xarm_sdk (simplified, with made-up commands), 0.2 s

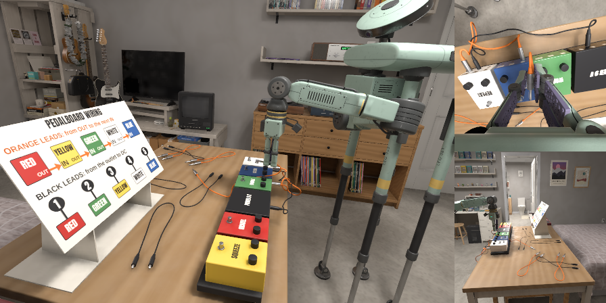R 620 236 906, 1 0 -100, 47 88 1, 12. Base. Camera 850 1036 1216, -9 -94 -33, -100 8 5
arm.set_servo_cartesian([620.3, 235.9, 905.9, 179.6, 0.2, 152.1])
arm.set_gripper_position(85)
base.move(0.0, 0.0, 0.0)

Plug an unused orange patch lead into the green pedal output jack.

arm.set_servo_cartesian([572.8, 263.1, 904.4, 180.0, -0.2, 159.0])
arm.set_gripper_position(3)
